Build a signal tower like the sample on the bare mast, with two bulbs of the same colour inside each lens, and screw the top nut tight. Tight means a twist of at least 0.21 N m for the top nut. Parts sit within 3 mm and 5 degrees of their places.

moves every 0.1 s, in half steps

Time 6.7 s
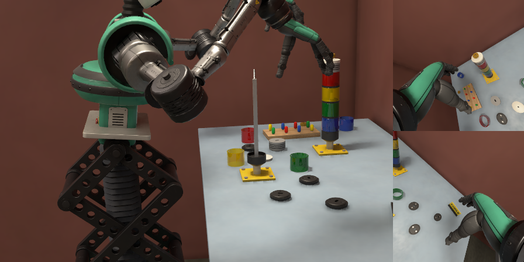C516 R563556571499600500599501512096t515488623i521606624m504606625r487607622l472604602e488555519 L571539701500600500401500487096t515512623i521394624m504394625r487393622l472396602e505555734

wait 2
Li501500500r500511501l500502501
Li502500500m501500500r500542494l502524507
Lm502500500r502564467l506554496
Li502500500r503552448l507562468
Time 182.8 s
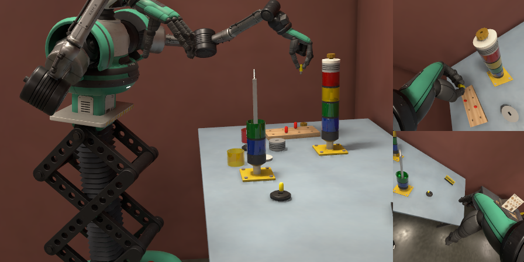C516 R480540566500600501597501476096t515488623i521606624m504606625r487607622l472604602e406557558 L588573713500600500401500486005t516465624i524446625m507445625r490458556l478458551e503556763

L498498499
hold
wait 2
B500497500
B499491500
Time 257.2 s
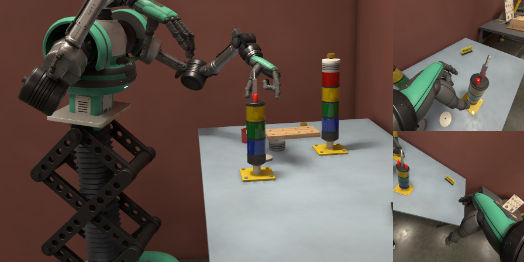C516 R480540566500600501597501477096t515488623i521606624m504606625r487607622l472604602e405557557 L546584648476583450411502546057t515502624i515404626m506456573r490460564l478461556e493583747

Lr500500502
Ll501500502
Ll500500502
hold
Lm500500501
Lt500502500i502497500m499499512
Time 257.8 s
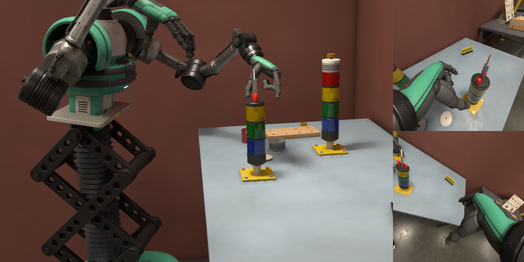C516 R480540566500600501597501477096t515488623i521606624m504606625r487607622l472604602e405557557 L546584648476583450411502546057t515502624i515404626m506456575r490460566l479461559e493583747

Lt500506499i506493499m498486534
Lt500509499i507491499m499463547
Lt500508499i507493499m501443538
Lt500505499m502455518
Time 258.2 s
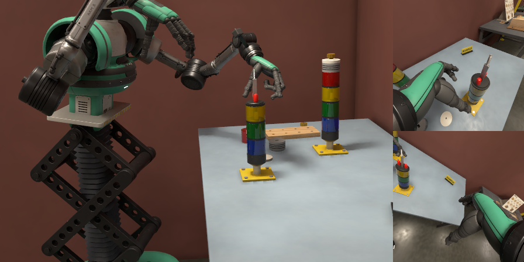C516 R480540566500600501597501477096t515488623i521606624m504606625r487607622l472604602e405557557 L546584648476583450411502546093t515511623i523394624m505413626r490460566l479461559e493583747

Lm502473502
Lm501488499
hold
Lm500496500
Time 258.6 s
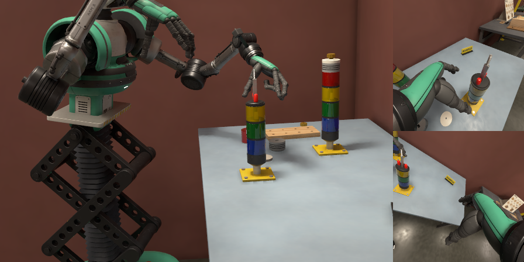C516 R480540566500600501597501477096t515488623i521606624m504606625r487607622l472604602e405557557 L546584648476583450411502546096t515512623i524396625m507394625r490460566l479461559e493583747

hold
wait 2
L500506516500502500500t500491501i500505500m500505500e499498517
L498516534501504498500i500505500
L498530563503508500500t500492501i500503500m500505500
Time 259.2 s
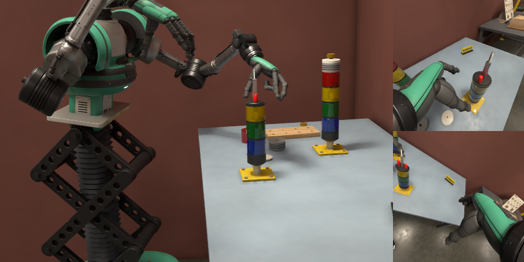C516 R480540566500600501597501477096t515488623i521606624m504606625r487607622l472604602e405557557 L546586651476583451412502547090t515505624i524402627m507397625r490460566l479461559e493583751

L497538583503514500500i500498499m500505500
L499544597503516500500i500496498m500505500
L498544598504516498500i500495498
L498546598504516498500t500495501i500494498m500501500
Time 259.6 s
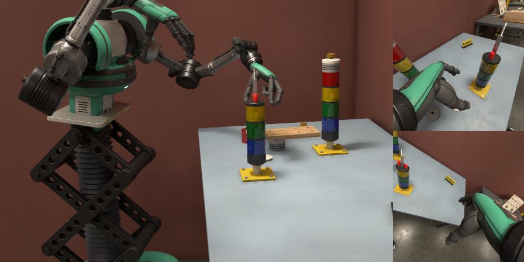C516 R480540566500600501597501477096t515488623i521606624m504606625r487607622l472604602e405557557 L546595669472585455417501555084t515503624i523405627m507403625r490460566l479461559e486585764

L498546598504516498500t500500501i501493498m500501500
L496548600503516500500t500501500i501497498
L496546600503516500500i501498498
L498548598503518500500i500498499
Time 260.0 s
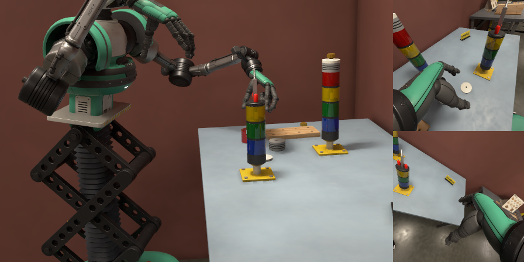C516 R480540566500600501597501477096t515488623i521606624m504606625r487607622l472604602e405557557 L545604689468586460423501564083t515502625i524404627m507404625r490460566l479461559e478585776

L498546598504518498500
L498548598504516498500i500496498
L496546600504516498500t500498500i500492498m500501500
L498546598504516498500t500493501i500495499m500504500r500500499l500500499
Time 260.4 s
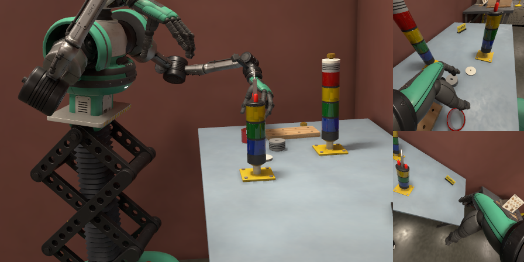C516 R480540566500600501597501477096t515488623i521606624m504606625r487607622l472604602e405557557 L544614709465587466431501573084t515502624i523404627m507404625r490460566l479461559e472583783

L499546594504516498500t500488501i500498500m500506500r500500497l501500497
L498548576503512500500t500487501i500504501m500506500
L497548552503508500500t500506499i500501499m500497500r500500501l500500501
L497540526i501498498l500500503
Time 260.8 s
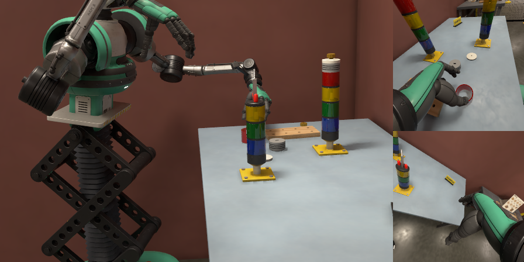C516 R480540566500600501597501477096t515488623i521606624m504606625r487607622l472604602e405557557 L544624725463588470438500578070t515492625i523405627m506409625r490460563l479461557e469583786

L500528510i501496498
L500514503500502500500i501496498m500498500
L500504500i500496498
Li500496498
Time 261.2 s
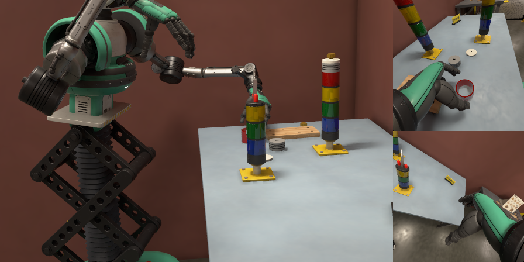C516 R480540566500600501597501477096t515488623i521606624m504606625r487607622l472604602e405557557 L544627727463588471439500579083t515503624i523405627m507404625r490460566l479461560e469584785

Lt500496501i500493498m500502500l500500499
Lt500491501i500495499m500504500r500499498l500500498
Lt500486501i500498500m500506500r500500497l501500497
Lt500489501
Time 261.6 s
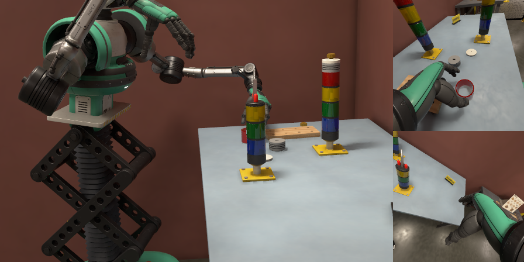C516 R480540566500600501597501477096t515488623i521606624m504606625r487607622l472604602e405557557 L544627727463588471439500579072t515492625i523402627m507409625r490460564l479461557e469584785

Lt500508499i501500499m500496500r500500502l500500502
Lr500500502l500500502
L497506497t500507499i500499499m500499500r500500503l500500502
L491516492i500502499
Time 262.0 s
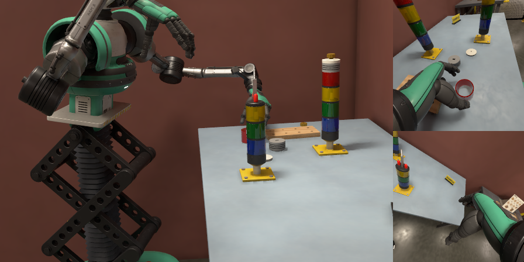C516 R480540566500600501597501477096t515488623i521606624m504606625r487607622l472604602e405557557 L544628726463588471439500579081t515500625i524402626m507406625r490460566l479461559e469584785

L488526490502500501500t500498500i500504500
L493530492
L498530496t500498500i499500500m500501500
L498526499t500494500i500501500m500503499r500500498l500500499
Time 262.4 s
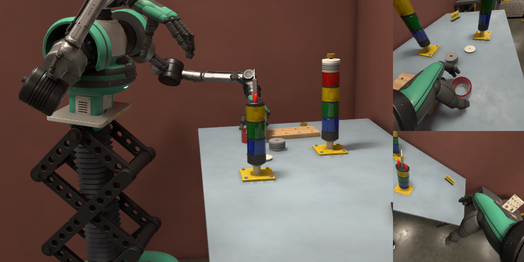C516 R480540566500600501597501477096t515488623i521606624m504606625r487607622l472604602e405557557 L542634725463588472439499579076t515498625i524405626m506408625r490460566l479461559e468586784

L497518500t500501500i500499500m500501500r499500500l500500501
Lt500502500i500502500m500499500
Lr500500501l500500501
hold
Li500501500
Lt500498500i500502500m500503500
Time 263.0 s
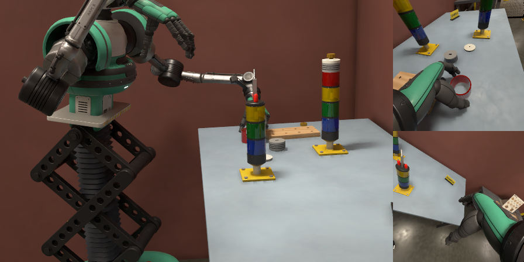C516 R480540566500600501597501477096t515488623i521606624m504606625r487607622l472604602e405557557 L542636725463588472439499579076t515499625i524407626m506408625r490460566l479461560e468586784

Lt500493500i500507500m500509500
Lt500489500i500511500m500512500
Lt500489500i500511500m500512500
Lt500490500i500511500m500512500
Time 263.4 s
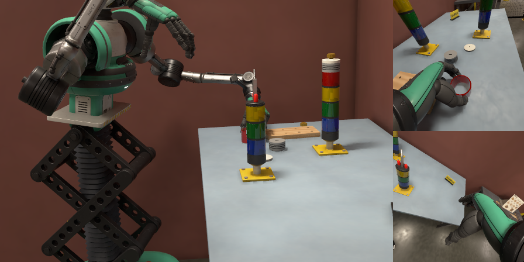C516 R480540566500600501597501477096t515488623i521606624m504606625r487607622l472604602e405557557 L542636725463588472439499579054t515489625i523419626m506420625r490460566l479461560e468586784

Lt500496500i500511500m500505500
Li500500499m500501500r500500499l500500499
Lt501490499i500500499m500502499r500500497l500500497
Lt501484498i499502499m500504498l501500497
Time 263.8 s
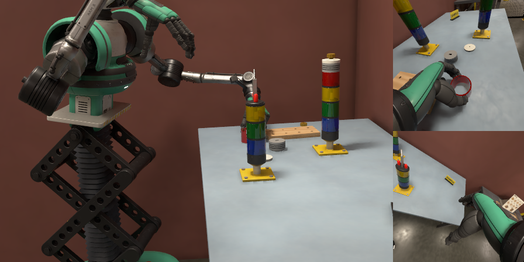C516 R480540566500600501597501477096t515488623i521606624m504606625r487607622l472604602e405557557 L542636725463588472439499579053t515488625i524420625m507421626r490460564l478461558e468586784

Li499505500m500506498r500500497
Lt500485498i499509499m500510498r500500497l501499497
Lr500500497
Lr500500497
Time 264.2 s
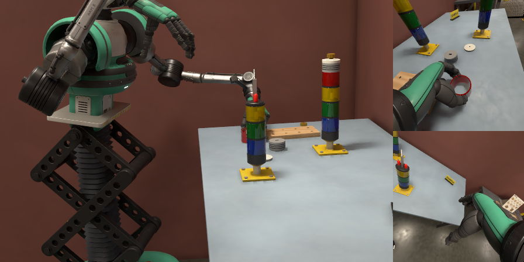C516 R480540566500600501597501477096t515488623i521606624m504606625r487607622l472604602e405557557 L542636725463588472439499579051t515487624i523420625m507421625r490460561l479460555e468586784

Lr500500497l500500498
L500494500
L500484500r500499497l500500498
L503456497
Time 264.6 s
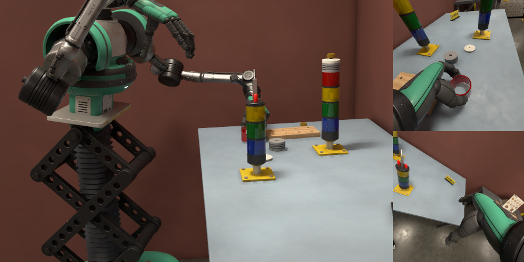C516 R480540566500600501597501477096t515488623i521606624m504606625r487607622l472604602e405557557 L542634725463588472439499579051t515487624i524421625m507421625r491460558l479460553e468586784

L503420490e508472519
L507400472r499499499l500499499
L510402449
L514412429
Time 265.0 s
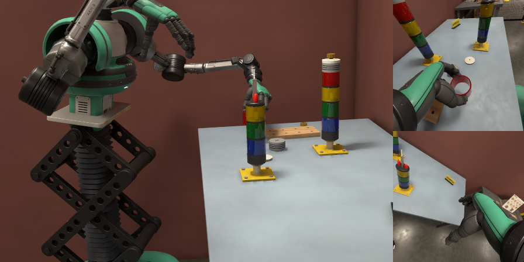C516 R479540566500600501597501477096t515488623i521606624m504606625r487607622l472604602e405557557 L544615718463588472439499579051t515487624i524421625m507421625r490459557l478459552e471581786

L517418419t501485498m499509498r500498499l500499499
L517420416
L517422416
L517422416498500499500
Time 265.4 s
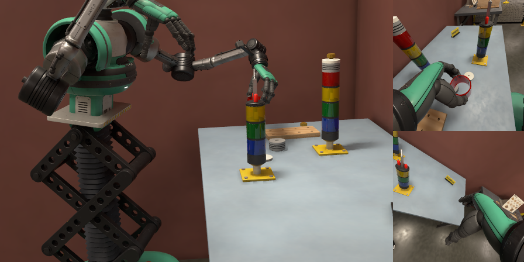C516 R480540566500600501597501477096t515488623i521606624m504606625r487607622l472604602e405557557 L547599701462588472439499579051t515488624i523421625m506422625r490457556l478458551e481580778

L518420417
L518420417
L517422416
L517422416
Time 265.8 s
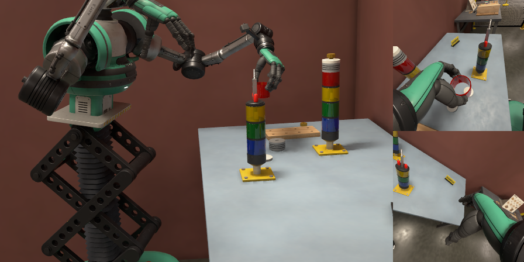C516 R480540566500600501597501477096t515488623i521606624m504606625r487607622l472604602e405557557 L551583684463588472439500579051t515488624i523421625m506422625r490457556l478458551e492576765

L517420419
L517420419
L518420417
L517422416498498499500
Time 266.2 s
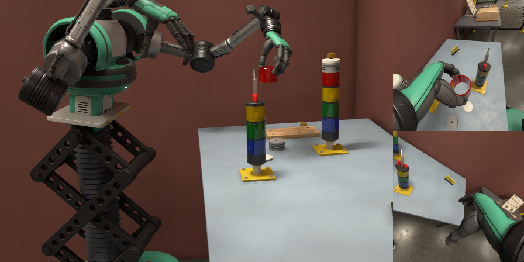C516 R480540566500600501597501477096t515488623i521606624m504606625r487607622l472604602e405557557 L554567667463588472439499579051t515488624i523421625m506422625r490457556l478458551e501567750

L517420416
L510424415
L498428413
L481444418
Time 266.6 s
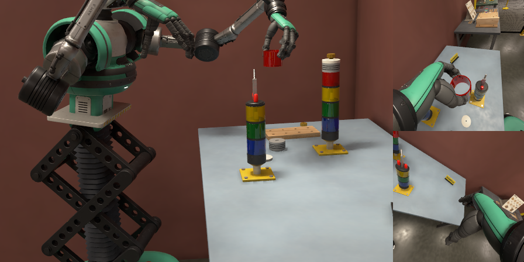C516 R480540566500600501597501477096t515488623i521606624m504606625r487607622l472604602e405557557 L555552650463588472439500579051t515488624i523421625m506422625r490457556l478458551e506554734

L469462431
L463482450e499490482
L468492469
L481496485
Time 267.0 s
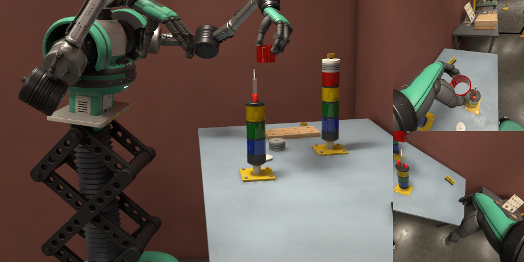C516 R479540566500600501597501477096t515488623i521606624m504606625r487607622l472604602e405557557 L548549640463589471438500579051t515488624i523421625m506422625r490457556l478458551e506551729

hold
L498500499
hold
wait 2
L489500494
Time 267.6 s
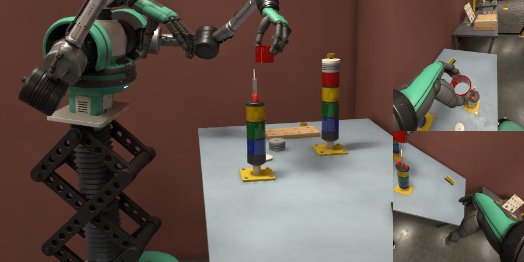C516 R480540566500600501597501477096t515488623i521606624m504606625r487607622l472604602e405557557 L548549640463588471438500579051t515488624i523421625m506422625r490457556l478458551e506551729

L478504482
L460512467501502498500
L449524461504500498500
L461548471
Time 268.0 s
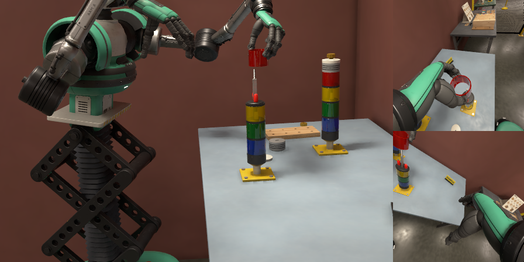C516 R480540566500600501597501477096t515488623i521606624m504606625r487607622l472604602e405557557 L541551634464589472439500579051t515488624i523421625m506422625r490457556l478458551e505554728

L484568487
L500572500
L500558503
L499540502
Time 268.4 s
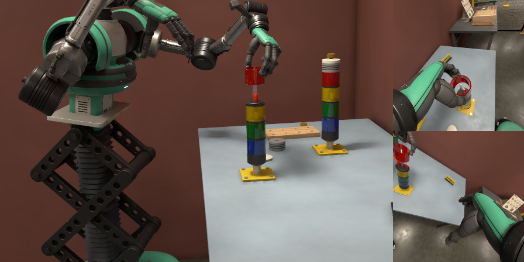C516 R480540566500600501597501477096t515488623i521606624m504606625r487607622l472604602e405557557 L539564633464589473438499579051t515488624i523421625m506422625r490457556l478458551e503562730

L498524499
L500510500
hold
hold
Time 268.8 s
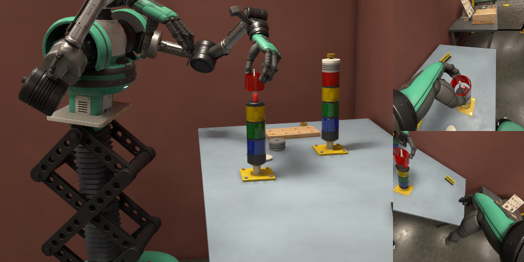C516 R480540566500600501597501477096t515488623i521606624m504606625r487607622l472604602e405557557 L539568633464589473438499579051t515488624i523421625m506422625r490457556l478458551e503564730

hold
hold
L500512500501500498500
L500526500
L500540500501500498500
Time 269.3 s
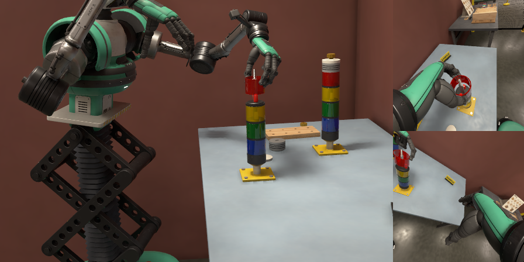C516 R479540566500600501597501477096t515488623i521606624m504606625r487607622l472604602e405557557 L539571633465590473438499579051t515488624i523421625m506422625r490457556l478458551e503565730

L499544502
L499536502
L499522502
L500508500
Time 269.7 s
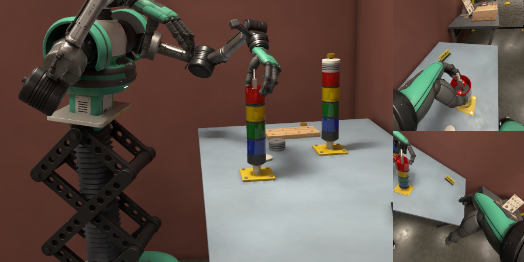C516 R480540566500600501597501477096t515488623i521606624m504606625r487607622l472604602e405557557 L539578633465590473438499579051t515488624i523421625m506422625r490457556l478458551e501569732

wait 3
Lt500492500i500504500m500505499
L500500500500498500500t499500500i500501500m500501500
L500500500500500500500t500501500i500499500m500499500
Lt500501500i500498500m500498500
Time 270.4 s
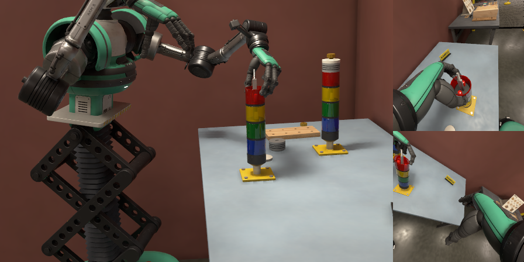C516 R479540566500600501597501477096t515488623i521606624m504606625r487607622l472604602e405557557 L539578633465590473438499579054t515490624i524420625m506421625r490457556l478458551e501569732

Lt500501500i500497500m500497500
L502500501500498500500t500502500i500497500m500497500
L512500510500500500500t500507500i500492500m500491500r500502504l500501503
L528498523t500512500i500487500m500486500r500501503
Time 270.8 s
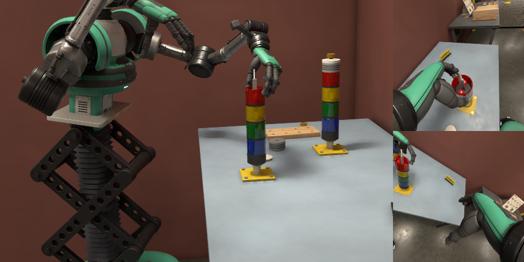C516 R479540566500600501597501477096t515488623i521606624m504606625r487607622l472604602e405557557 L541578634465590473438499579065t515494624i524414625m506414625r490458558l478459552e501569732

L552494544t500511500i500488500m500487500r500502507l501502506
L566496561l500501503
L561518577501500498500r500500504l500500503
L543546584r500500502l500500502e496516553
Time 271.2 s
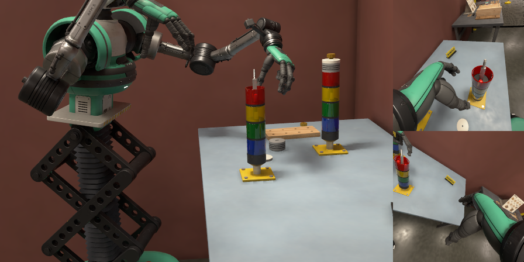C516 R480540566500600501597501477096t515488623i521606624m504606625r487607622l472604602e405557557 L553580647465590474439499579084t515503624i524404625m506404625r490459563l478460557e502567736

L529566588503500497500r500500502e488528562
L524572589
L520570586501500496500r500500502l501500501
L519574585
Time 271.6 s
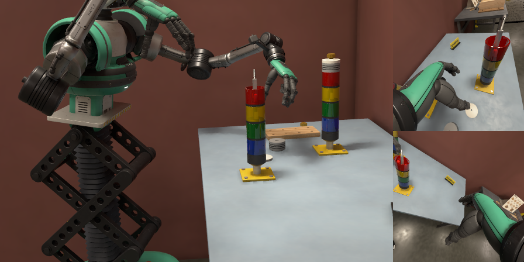C516 R480540566500600501597501477096t515488623i521606624m504606625r487607622l472604602e405557557 L558594665468591474439500579084t515503624i524404625m506404625r490459566l479460558e499574748

L522574584503500497500
L523574586r500501500l500501501
L520572586504500498500
L520572586
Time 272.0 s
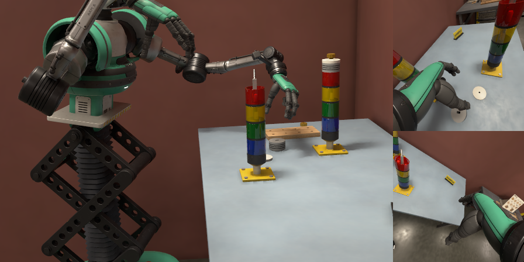C516 R480540566500600501597501477096t515488623i521606624m504606625r487607622l472604602e405557557 L562609682469592476438500579084t515503624i524404625m506404625r490460566l479461560e494578757

L519574585503500497500
L520574580
L515572558
L509566536501500498500
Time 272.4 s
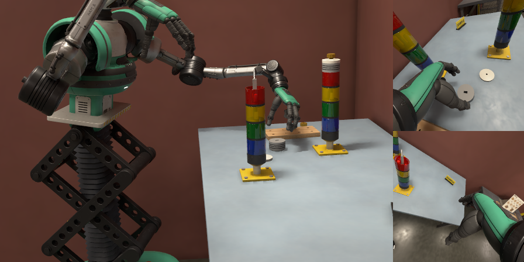C516 R480540566500600501597501477096t515488623i521606624m504606625r487607622l472604602e405557557 L566624696470592476439500579084t515503624i524404625m506404625r490460566l479461560e491581761

L503552515
L499534504
hold
L500504500
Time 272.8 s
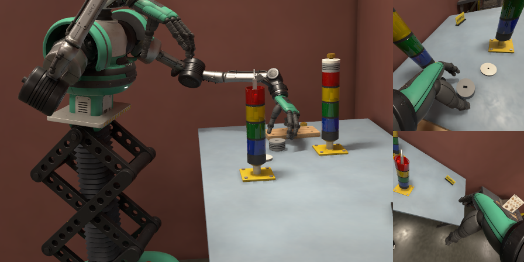C516 R479540566500600501597501477096t515488623i521606624m504606625r487607622l472604602e405557557 L566630697470593477439500579084t515503624i524404625m506404625r490460566l479461560e490583759

hold
L500500500
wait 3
L492508494t500495500i500506500m500505500
L487518487
L489526488t500495500i500506500m500505500
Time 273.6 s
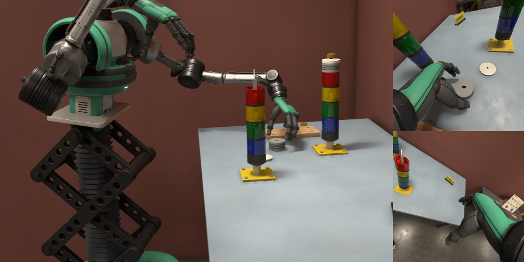C516 R480540566500600501597501477096t515488623i521606624m504606625r487607622l472604602e405557557 L565632696470593477439500579076t515499624i524409625m506407625r490460566l479461560e489584759

L495528493t500496500i500506500m500505500
L498526499t500495500i500506500m500505500
L497520500i500506500m500505500
L499510502t500496500i500506500m500505500
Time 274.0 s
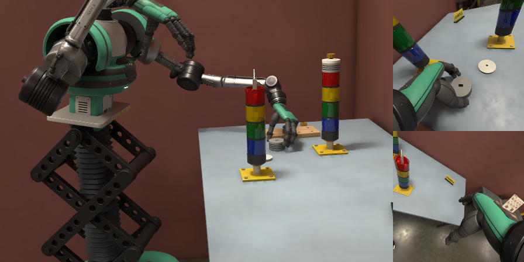C516 R480540566500600501597501477096t515488623i521606624m504606625r487607622l472604602e405557557 L564637695470593477439500579065t515494624i524415625m506413625r490460566l479461560e488586758

L500504500t500496500i500505500m500505500
Lt500496500i500505500m500505500
Lt500496500i500505500m500505500
Lt500496500i500505500m500505500
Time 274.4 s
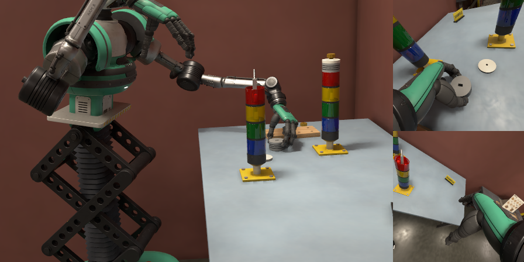C516 R480540566500600501597501477096t515488623i521606624m504606625r487607622l472604602e405557557 L564638695470593477439500579056t515491624i524421625m506419625r490460566l479461560e488586758

Lt500501500i500499500m500505500
Lm500505500
Lt500497500i500502500m500501500
Lt501487500i500506500m500504499r500499498l500499498
Lt501479498i499510499m500507498r500500497l501500497
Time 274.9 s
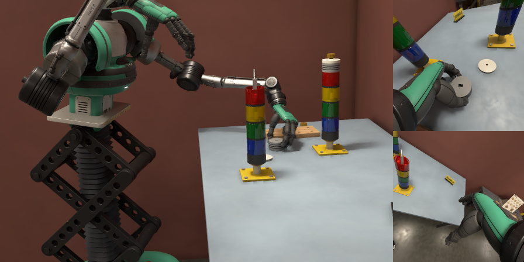C516 R480540566500600501597501477096t515488623i521606624m504606625r487607622l472604602e405557557 L564638695470593477439500579054t515491625i524422625m506422626r490460566l479461559e488586758

Lt501478497i499510498m500509497
L500492500t501478497i499512498m500510497r500500497l501499497
L500480500m500511497r500500497l501499498e504490511
L500450497500502500500l500500498
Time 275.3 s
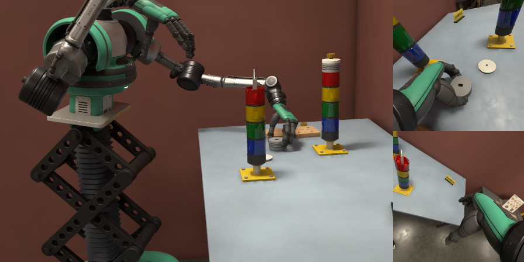C516 R480540566500600501597501477096t515488623i521606624m504606625r487607622l472604602e405557557 L564636695470593477439500579051t515489625i524422625m506423625r490460562l479460555e489585759

L499416489r500500497l500500498
L497392475500502500500
L495390455500504500500r500499497l500499498
L495396439500506500500
